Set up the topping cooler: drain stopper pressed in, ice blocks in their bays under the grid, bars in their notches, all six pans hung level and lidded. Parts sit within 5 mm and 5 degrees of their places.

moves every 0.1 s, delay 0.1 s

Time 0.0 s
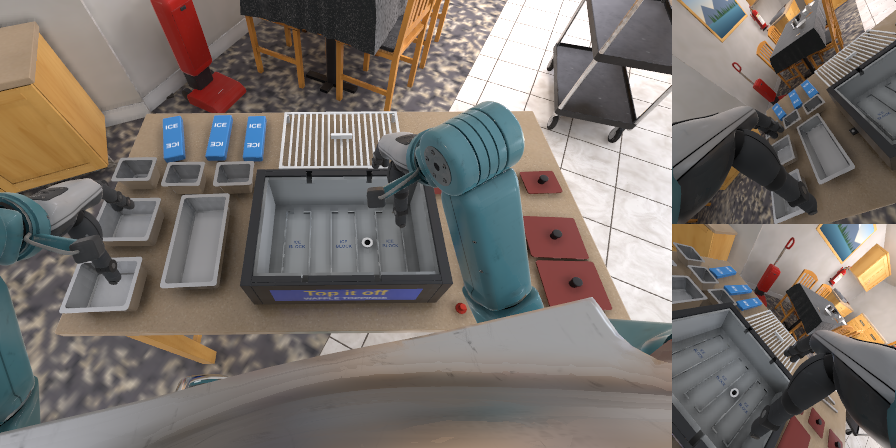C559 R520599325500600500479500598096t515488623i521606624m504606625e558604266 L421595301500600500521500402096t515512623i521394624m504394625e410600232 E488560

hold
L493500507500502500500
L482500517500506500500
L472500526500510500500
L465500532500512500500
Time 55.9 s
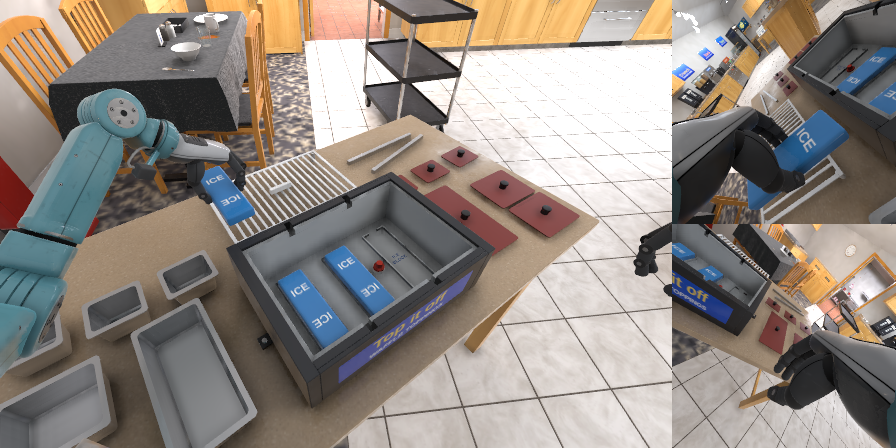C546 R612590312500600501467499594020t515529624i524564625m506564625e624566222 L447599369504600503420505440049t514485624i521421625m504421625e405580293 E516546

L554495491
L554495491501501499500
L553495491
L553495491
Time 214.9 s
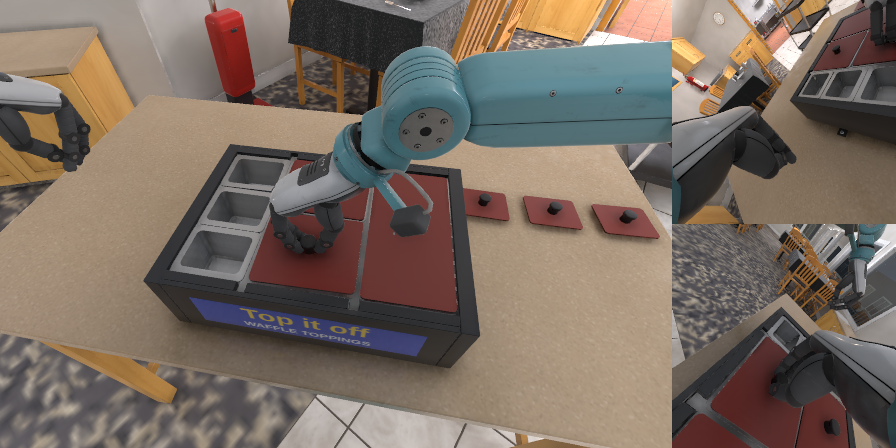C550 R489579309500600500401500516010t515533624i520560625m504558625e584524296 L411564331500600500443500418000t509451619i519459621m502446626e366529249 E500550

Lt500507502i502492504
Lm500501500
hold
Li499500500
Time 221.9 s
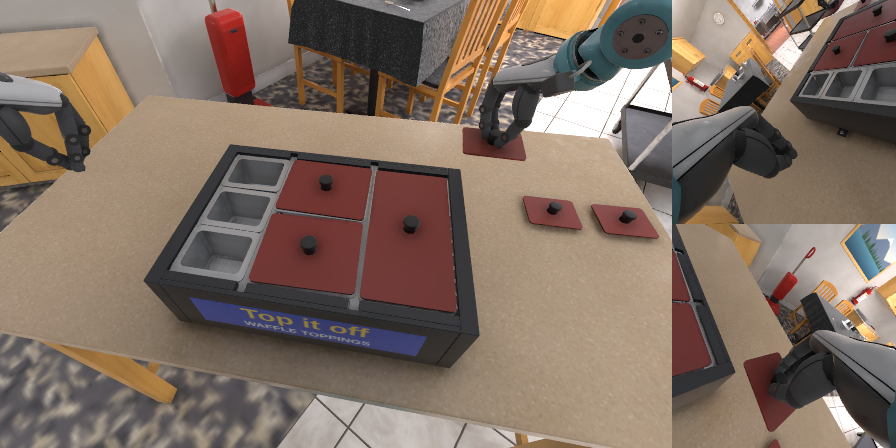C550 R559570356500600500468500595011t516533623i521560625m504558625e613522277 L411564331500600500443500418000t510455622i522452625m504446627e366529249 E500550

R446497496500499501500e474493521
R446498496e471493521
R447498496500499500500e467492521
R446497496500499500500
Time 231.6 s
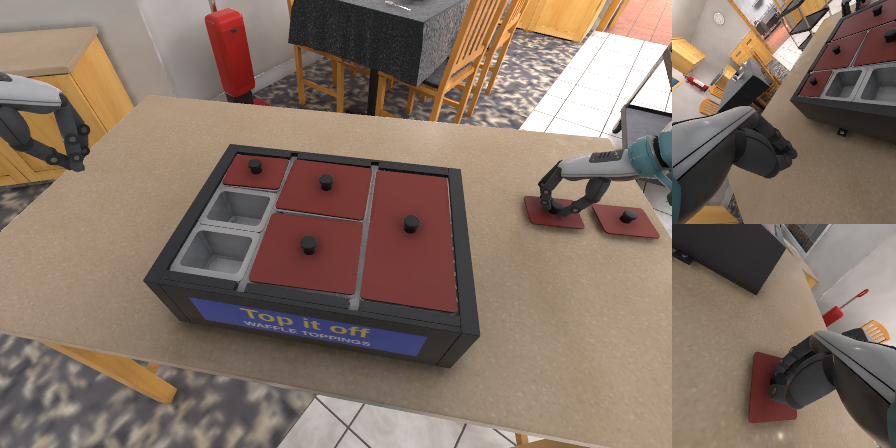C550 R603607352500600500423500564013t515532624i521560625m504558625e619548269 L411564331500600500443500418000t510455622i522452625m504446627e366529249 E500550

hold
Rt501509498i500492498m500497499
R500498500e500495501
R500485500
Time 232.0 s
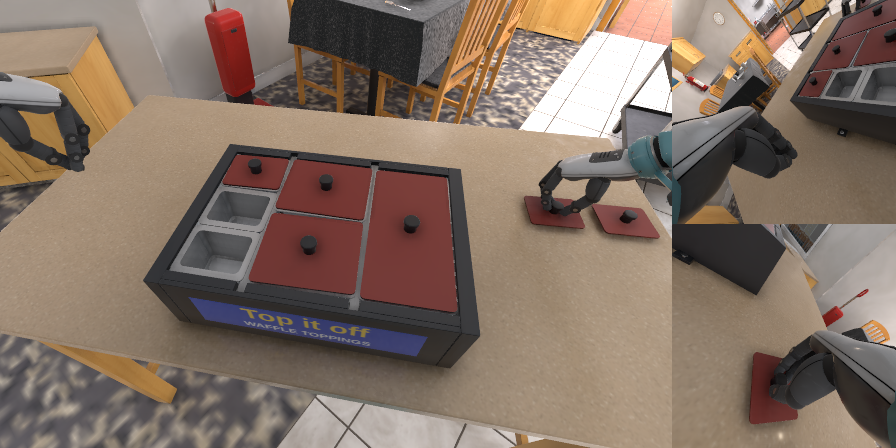C550 R603607352500600500423500564012t515532624i521559625m504557625e619548269 L411564331500600500443500418000t510455622i522452625m504446627e366529249 E500550

R499469500
R496460499
R492457499
R485458498
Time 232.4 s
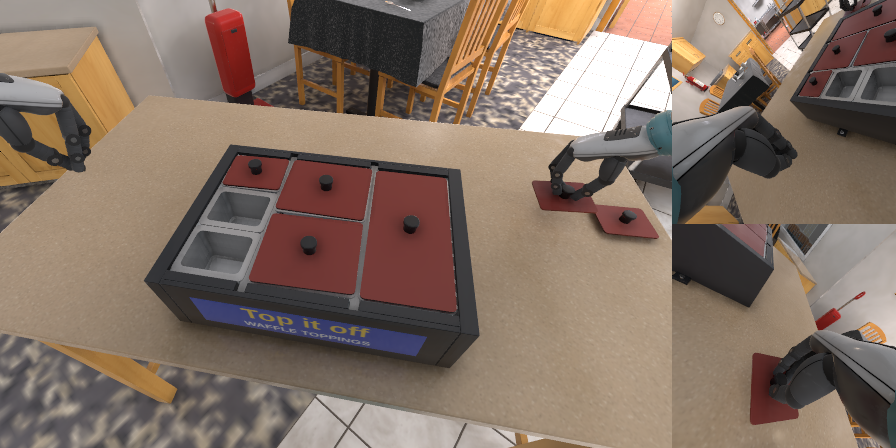C550 R602594352500600500423500564012t515532624i522559625m504557625e620543268 L411564331500600500443500418000t510455622i522452625m504446627e366529249 E500550

R478461497
R470466495
R463472494t502511497i499491497m500497499e501489500
R455479493t502513497i499490497e500490500
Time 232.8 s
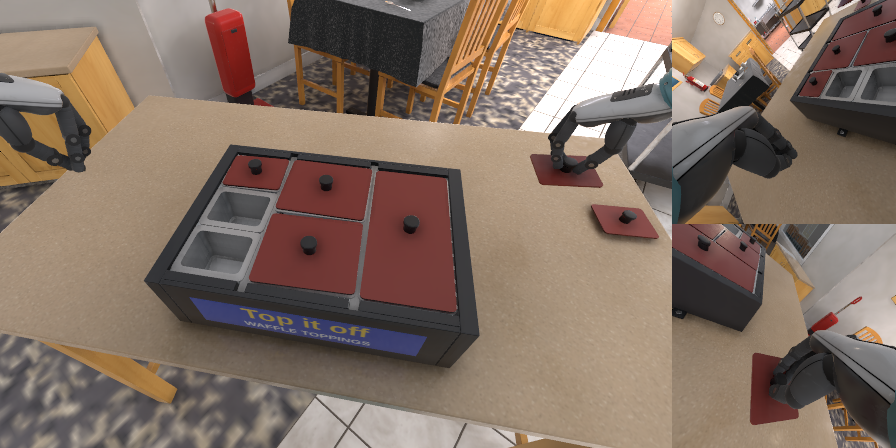C550 R589577350500600500423500564011t515532624i522559625m504557625e621536267 L411564331500600500443500418000t510455622i522452625m504446627e366529249 E500550

R449486492t502514496i499489496m501496499e498493503
R446490491e495495507
R445493491t502515495i498488495m501495498e492497511
R445494491i498488496m500495498e489496515
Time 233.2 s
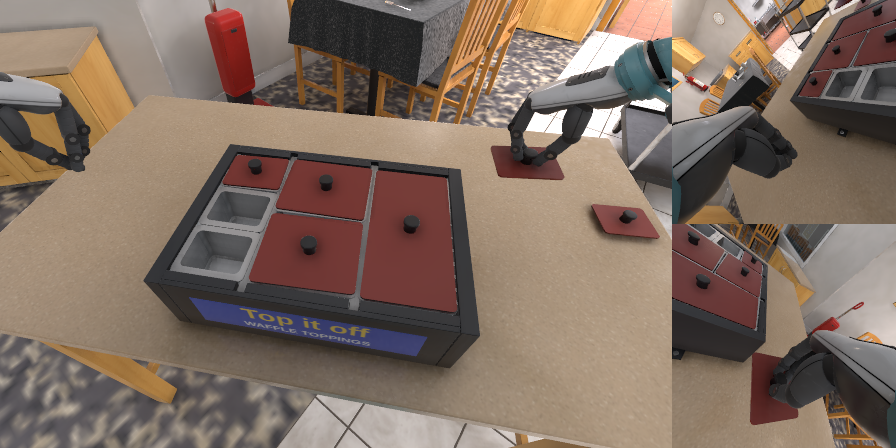C550 R569572346501600500423500564011t515532624i522559625m504557625e620534269 L411564331500600500443500418000t510455622i522452625m504446627e366529249 E500550

R445495491e487496517
R445494491e485495518
R445495491e482495520
R445495491e478494522
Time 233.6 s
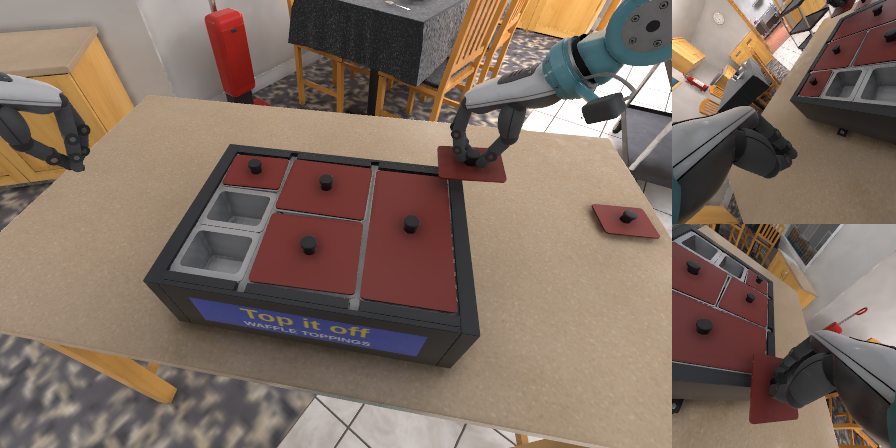C550 R545570342501600500423500564010t515532624i521559626m504556625e615532276 L411564331500600500443500418000t510455622i522452625m504446627e366529249 E500550

R445494491e476494522
R445493491e473493522
R446495491e468493523
R446495491e465491522 Lm500503498
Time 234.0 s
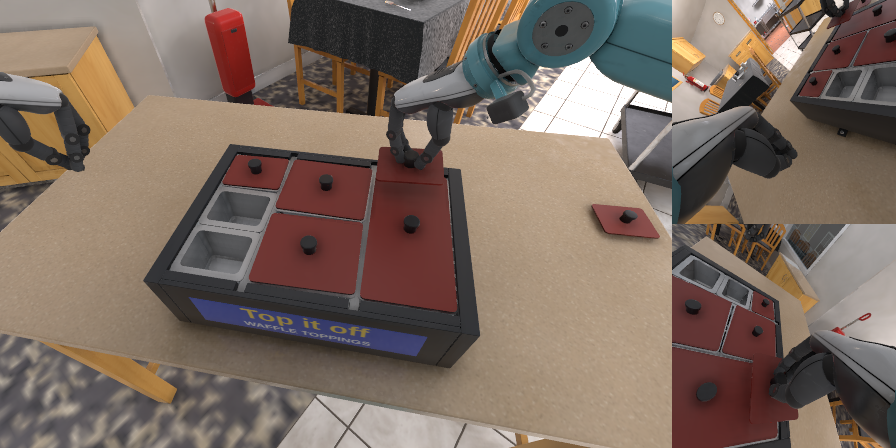C550 R519567338501600500423501564010t515532624i521559626m504556625e600528288 L411564331500600500443500418000t510455622i522452625m504446627e366529249 E500550

R445494491
R445494491
R445494492
R445494492
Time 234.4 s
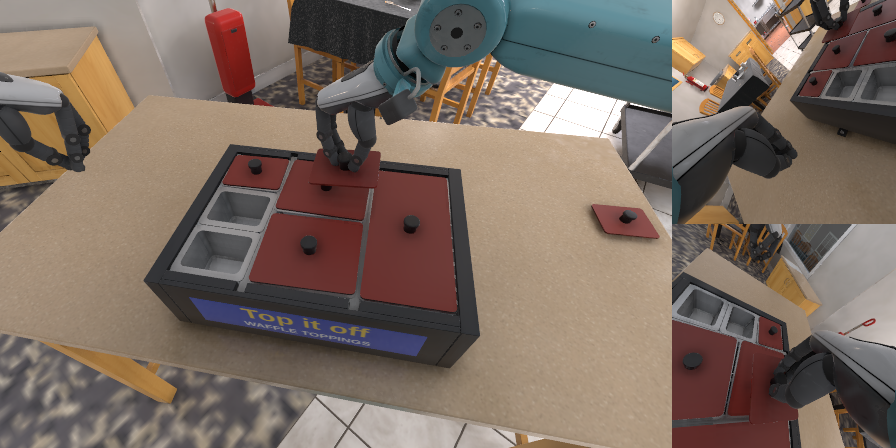C550 R498565335501600500423501564010t515532624i521559626m504556625e587526295 L411564331500600500443500418000t510455622i522452625m504447626e366529249 E500550

R446495491e453492511
R446496490e453491507
R447498491e453494504
R454508493e459502502
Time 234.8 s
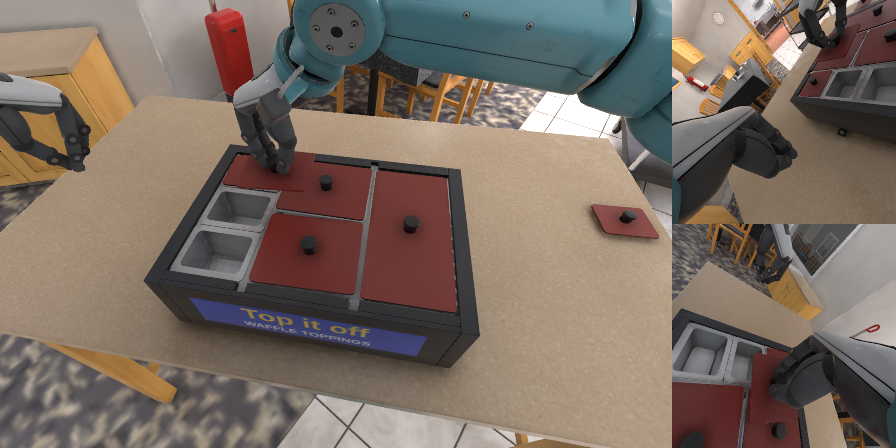C550 R472563330501600500423501564010t515532624i521559626m504556625e562522300 L411564331500600500443500418000t510455622i522452625m504447626e366529249 E500550

R465521494e469509501
R480528497
R492527499
R499517500
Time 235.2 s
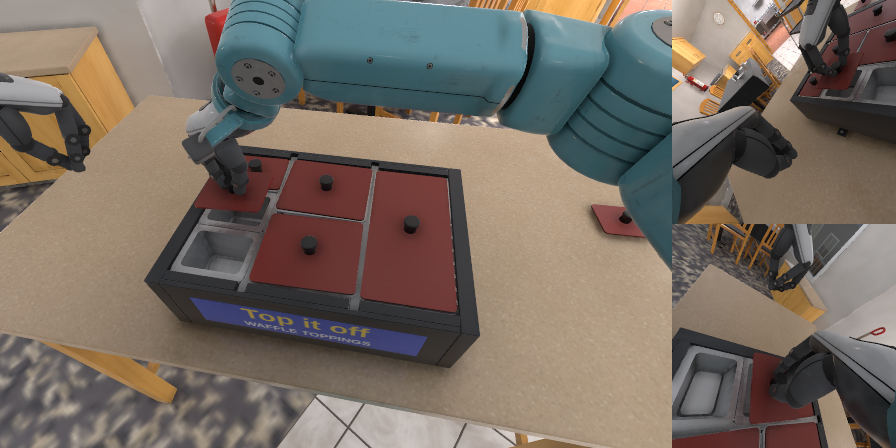C550 R462573329501600500423501564010t515532624i521559626m504556625e552527301 L411564331500600500443500418000t510455622i522452625m504447626e366529249 E500550

R500507500
R500501500500501501500
hold
hold
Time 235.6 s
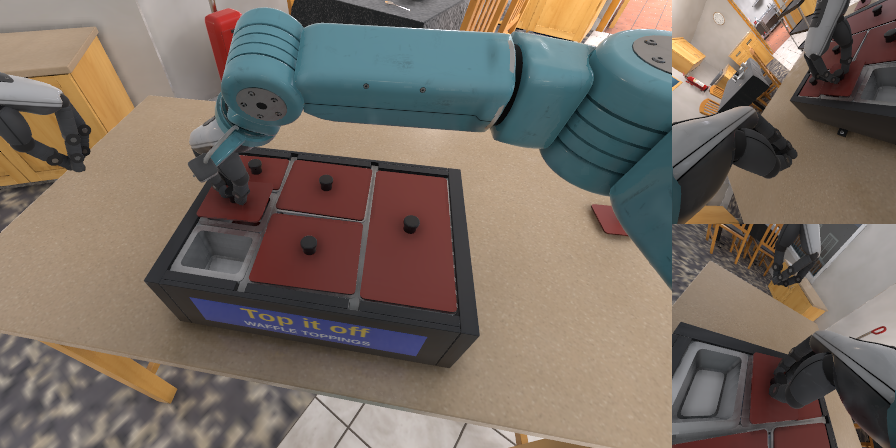C550 R462575329500600500424500565010t515532624i521559626m504556625e552528301 L411564331500600500443500418000t510455622i522452625m504447626e366529249 E500550

R501501500500500501500
R501503501499500502500
R500504501498500502500m500497499
R500503501498500502500 Lm500502499
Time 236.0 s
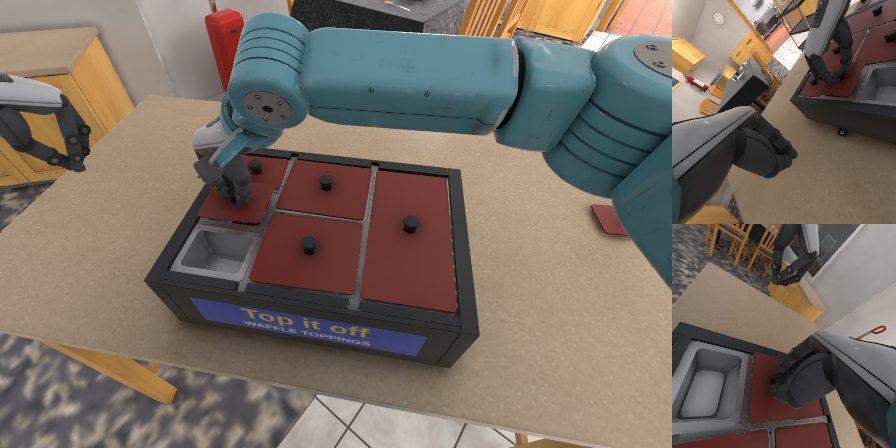C550 R462576329498600498424499565010t515532624i521559626m504556625e554530301 L411564331500600500443500418000t510455622i522452625m504447626e366529249 E500550

R500503501498500502500
R500503501499500502500
R500504500
R501506500
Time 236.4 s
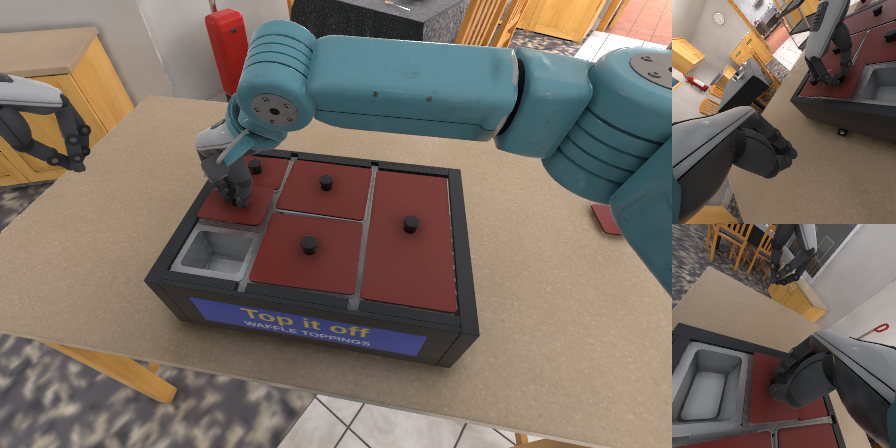C550 R461577329495600497424498565010t515532624i521559626m504556625e554531301 L411564331500600500443500418000t510455622i522452625m503446626e366529249 E500550

R501506500
R500505500499500500500
R500503500
hold
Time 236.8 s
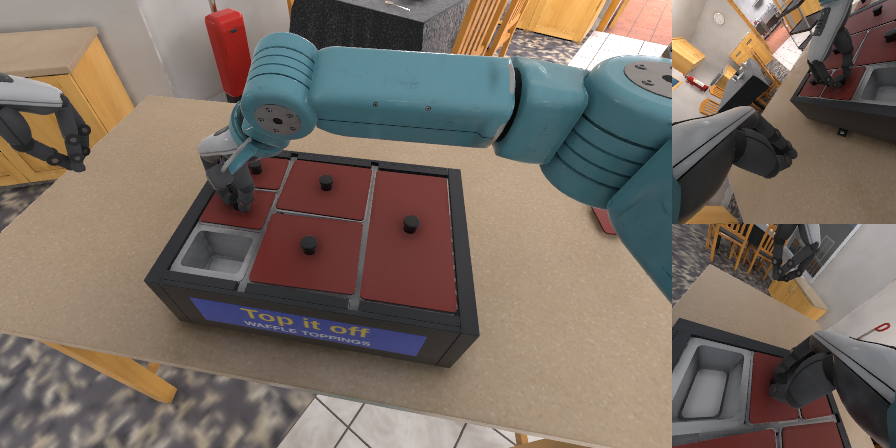C550 R462580329495600496424499565010t515532624i521559626m504556625e555532301 L411564331500600500443500418000t510455622i522452625m503446626e366529249 E500550

hold
R500502500
hold
R500501500500500500500
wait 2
Rt500507498i500493498m500498500
Rt500499500i500499500m500499500
R500500500i500501500m500501500
Rt500499500i500502500m500502500
R500499500t500499500i500502500m500503500
R500498500t500498500i500503500m500504500 Lm501503499
R500497500t500491500i499510499m500513500
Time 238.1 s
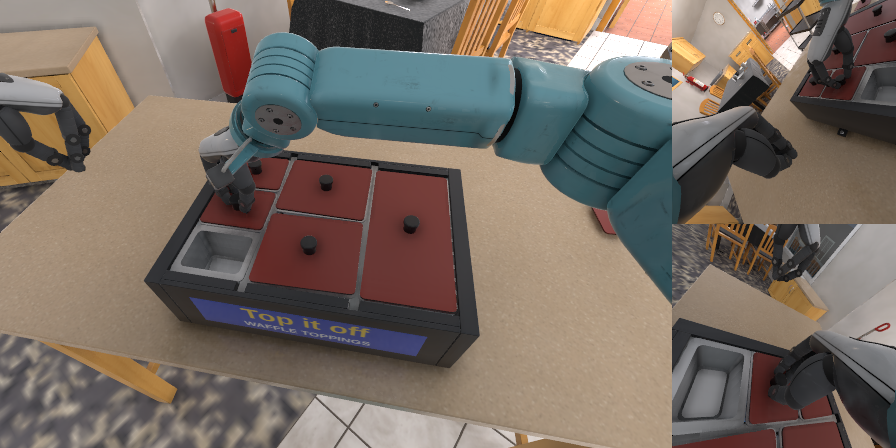C550 R462580329495600496424499565015t515530624i521561626m504558625e555533301 L411564331500600500443500418000t510455622i522452625m503446626e366529249 E500550

R500495500t500491500i500509499m500512500
R500485500t500494500
R502474501t500499500
R513465501e511479499
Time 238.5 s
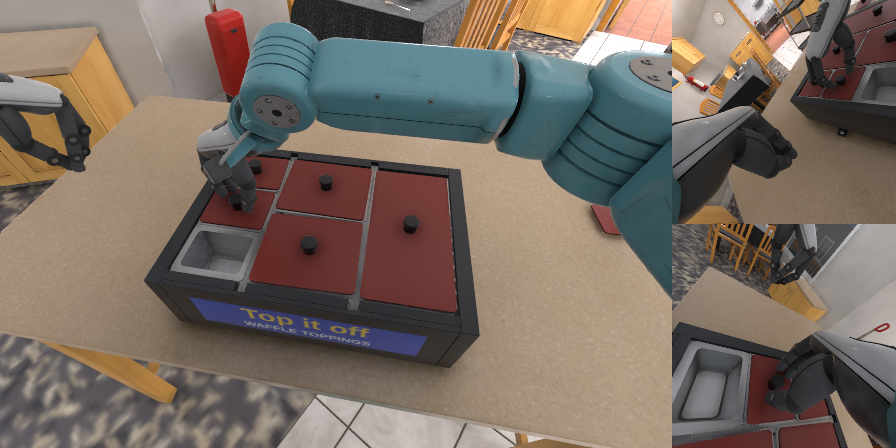C550 R462575329495600496424499565034t515522624i521571625m504570625e555529301 L411564331500600500443500418000t510455622i522452625m504447627e366529249 E500550

R525463502500501500500e523478498
R539475504500503500500e535485497
R549490505500505499500
R553502505500505499500
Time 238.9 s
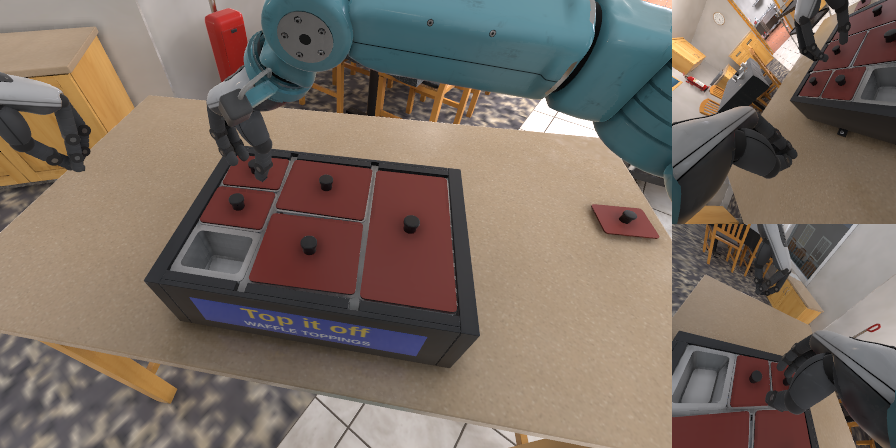C550 R475562331495600497426498567034t515522624i521571625m504571625e569523300 L411564331500600500443500418000t510455622i522452625m504447627e366529249 E500550

R553506505500504499500
R553508505499504499500 Lm500502499
R553507505499504499500 Lt501501500
R554507505500504499500e543504481
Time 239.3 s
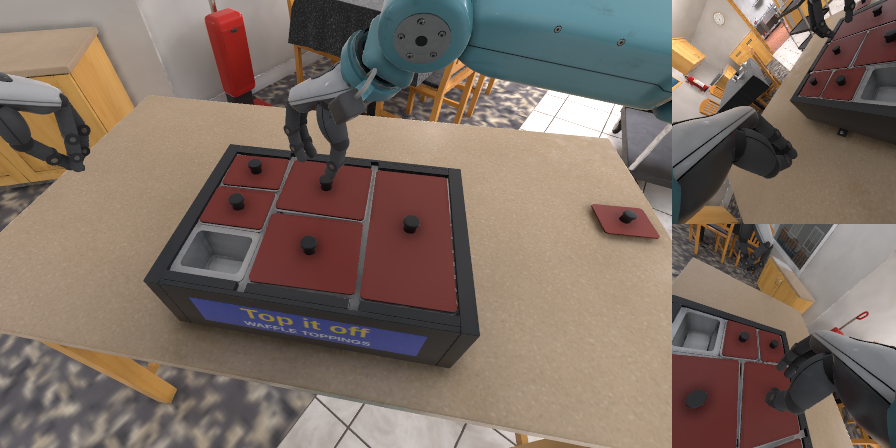C550 R498565333495600497431499572034t515522624i521571625m504571625e589526294 L411564331500600500443500418000t510456622i522452625m504446627e366529249 E500550

R554507505500504499500e542504478
R553507506500504499500e538506477
R553507506500505499500e534507476
R553507505500505499500e532505474
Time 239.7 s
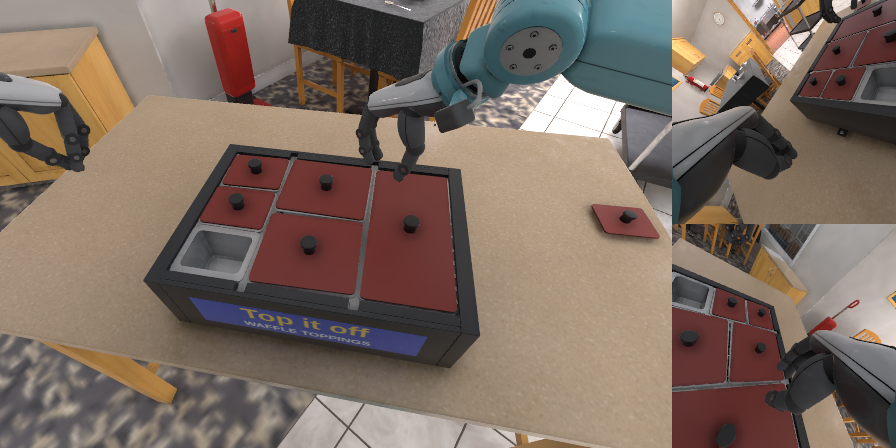C550 R518567335496600498434499575034t515522624i521571625m504571625e602528287 L411564331500600500443500418000t510456621i522453625m504447627e366529249 E500550

R553507505500504499500e531505472 Lt501500500
R553508505500504499500e527504472 Lm500503498
R553508506500504499500
R554507505500504499500
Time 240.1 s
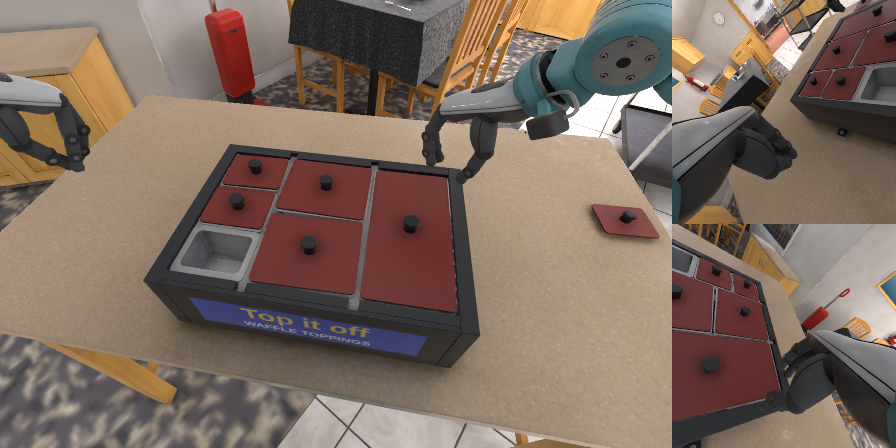C550 R544571337497600499440499580034t515522624i521571625m504571625e618531272 L411564331500600500443500418000t510456621i522453625m504447626e366529249 E500550

R554507505500504499500 Lm500502499
R553507506500504499500
R553507506500504499500
R553507505500505499500
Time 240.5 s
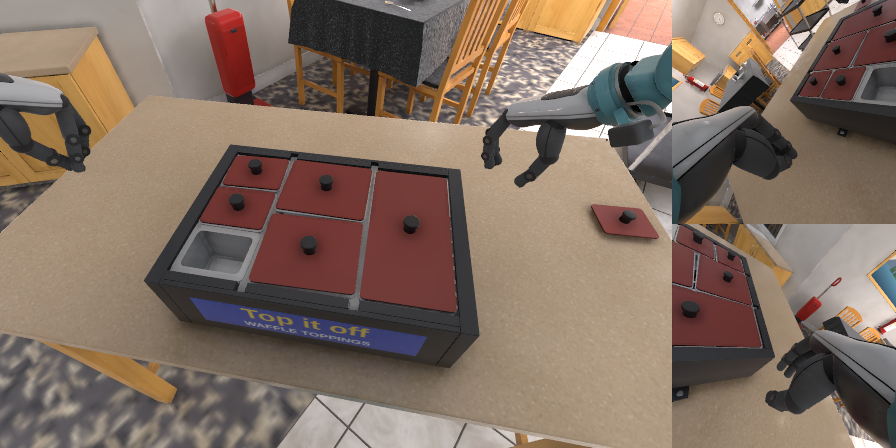C550 R567574340498600499445499583034t515522624i521571625m504571625e625534261 L411564331500600500443500418000t510456621i522453625m504447626e366529249 E500550

R553507505500505499500
R553507505500504499500
R553507505500504499500
R554507505500504499500
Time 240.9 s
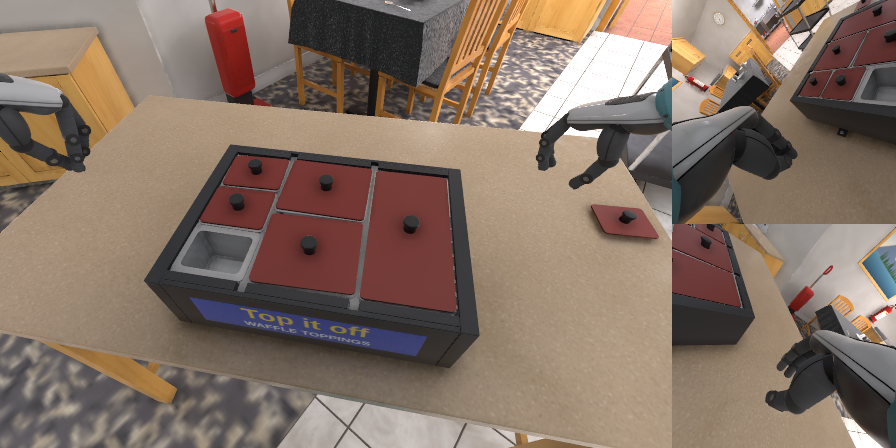C550 R590577342498600499450500587034t515522624i521571625m504571625e628535254 L411564331500600500443500418000t510456621i522453625m504447626e366529249 E500550

R554507505500504499500e503498493
R553507505500505499500
R552507506501505499500
R552512505501505499500
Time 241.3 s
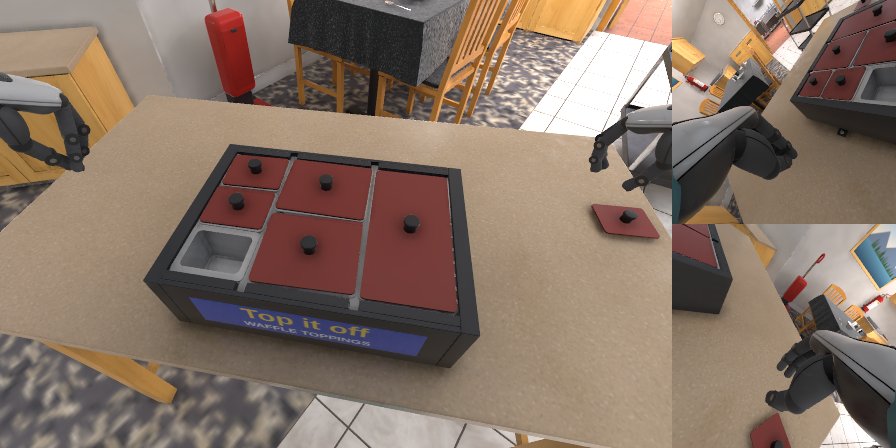C550 R610579344499600499455500590034t515522624i521571625m504571625e629534252 L411564331500600500443500418000t510456621i522453625m504447626e366529249 E500550

R549518505500505499500
R539530504500504499500
R528539503
R516538502
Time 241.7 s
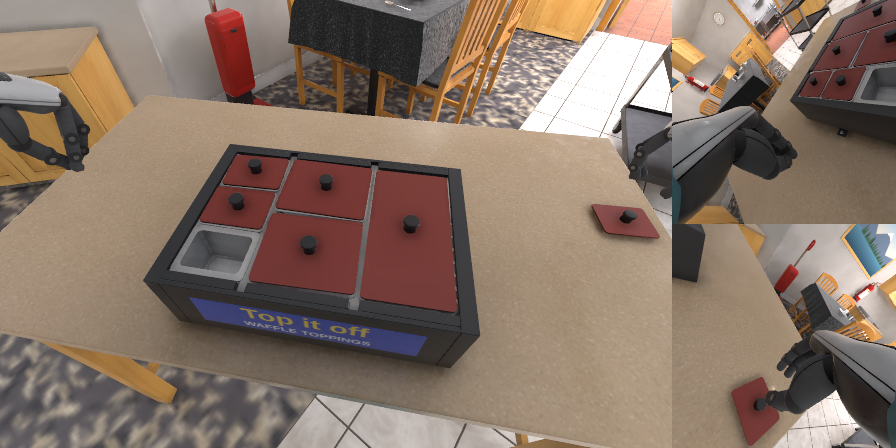C550 R632590346499600500462500592034t515522624i521571625m504571625e627539256 L411564331500600500443500418000t510456621i522453625m504447626e366529249 E500550

R506531501
R501518500
hold
R500500500
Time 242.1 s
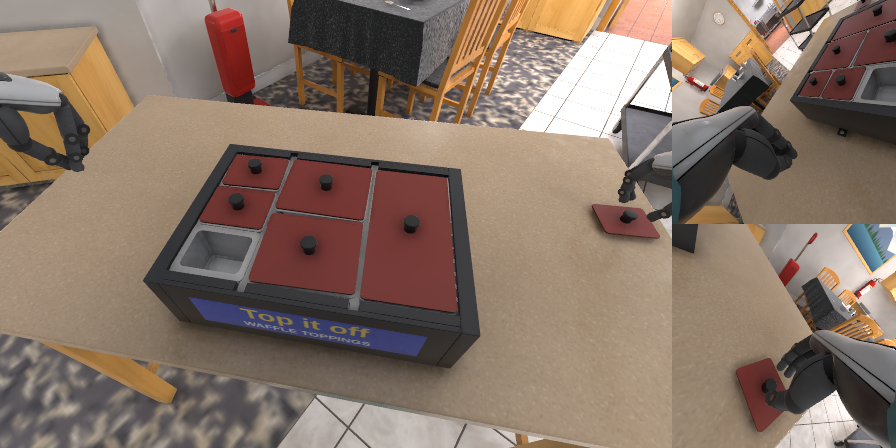C550 R635601346500600500462500592034t515522624i521571625m504571625e626542258 L411564331500600500443500418000t510456621i522453625m504447626e366529249 E500550

hold
hold
R500505500t500505500i500496500m501495500
R501510500
R501514501t500505500
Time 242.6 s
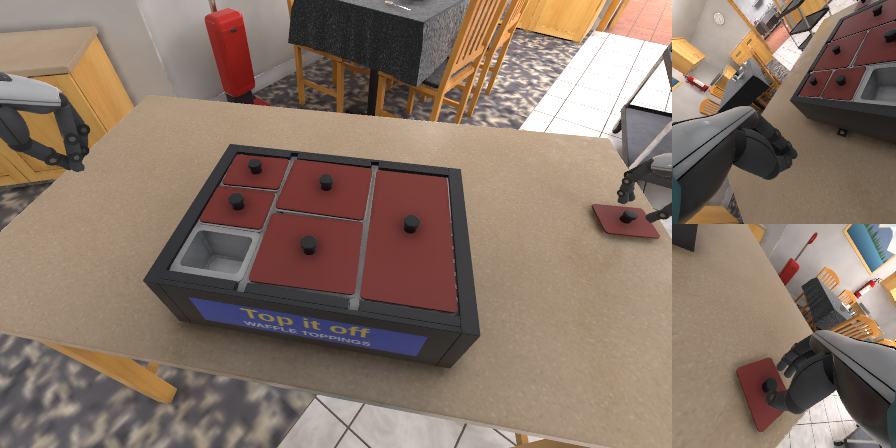C550 R635602346500600500462500592030t515524624i521569625m504569625e626543258 L411564331500600500443500418000t510456621i522453625m504447626e366529249 E500550

R500515501t500504500i500496500m500495500
R499510500t500504500i500496500
Ri500496500m500495500
Rt500504500i500496500m500495500
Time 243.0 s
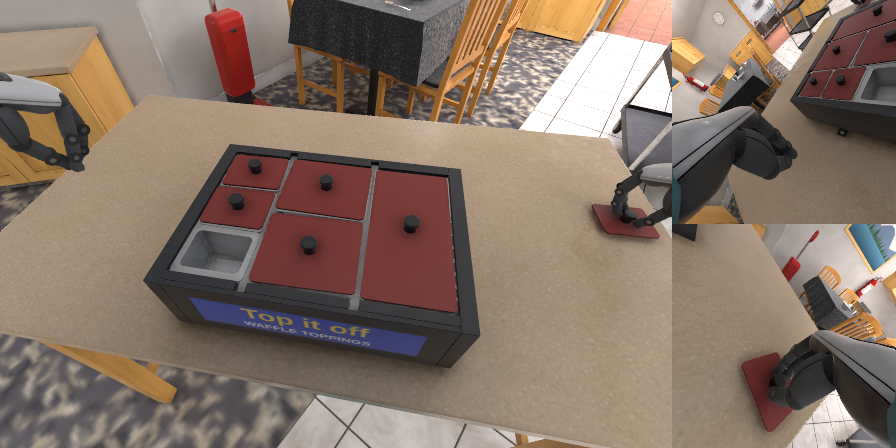C550 R635607346500600500462500592020t515529624i521565625m504564625e625545259 L411564331500600500443500418000t510456621i522453625m504447626e366529249 E500550

Rt500504500i500496500m500495500
Rt500499500i500496500m500498500
Rt501505498i500498499m500499499
Rt501511496i499495498m500498498
